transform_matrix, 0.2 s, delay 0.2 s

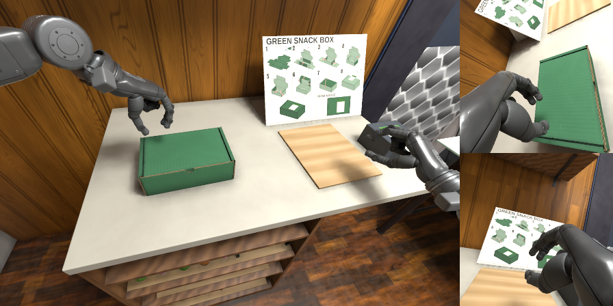R 439 -477 122, 81 28 -52, 59 -29 76, 24, tips 15 27 124, 24 66 125, 6 66 125, -10 40 66, -22 39 60. L 584 42 152, 2 1 -100, -48 87 0, 35, tips 15 -22 125, 23 -72 126, 6 -72 125, -10 -40 66, -21 -39 60. Base. Head -14 34. Camera 162 -24 446, 69 -20 -69, -24 -97 4
right matrix: -0.059 0.586 0.808 0.439 0.916 -0.290 0.278 -0.477 0.397 0.756 -0.520 0.122; gripper: 0.024; thumb: 0.015 0.027 0.124; index: 0.024 0.066 0.125; middle: 0.006 0.066 0.125; ring: -0.010 0.040 0.066; little: -0.022 0.039 0.060
left matrix: -0.875 -0.484 0.016 0.584 -0.484 0.875 0.005 0.042 -0.016 -0.003 -1.000 0.152; gripper: 0.035; thumb: 0.015 -0.022 0.125; index: 0.023 -0.072 0.126; middle: 0.006 -0.072 0.125; ring: -0.010 -0.040 0.066; little: -0.021 -0.039 0.060
base: 0.000 0.000 0.000
head: -0.249 0.601

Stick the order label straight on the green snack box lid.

right matrix: -0.076 0.483 0.873 0.410 0.966 -0.182 0.185 -0.555 0.249 0.857 -0.452 0.117; index: 0.023 0.066 0.125; middle: 0.006 0.067 0.125; little: -0.021 0.039 0.060
left matrix: -0.929 -0.368 -0.031 0.598 -0.369 0.926 0.077 0.054 0.001 0.083 -0.997 0.152; gripper: 0.036; thumb: 0.015 -0.021 0.125; ring: -0.010 -0.040 0.067; little: -0.021 -0.039 0.059
